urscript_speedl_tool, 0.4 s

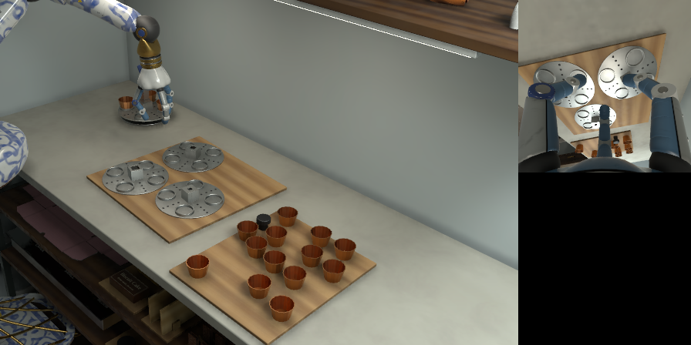R -259 774 1640, 10 99 -2, 99 -10 2, 61, tips 0 -39 146, 33 19 147, -33 19 147. Base. Camera 917, 2 50 86, 100 -4 0

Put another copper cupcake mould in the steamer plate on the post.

speedl(in_tool([-0.206, 0.111, 0.055, 0.02, 0.00, 0.17]), a=5)
rq_move(147)
set_thumb([0.000, 0.000, 0.000])
set_index([0.000, 0.000, 0.000])
set_middle([0.000, 0.000, 0.000])
set_base([0.000, 0.000, 0.000])
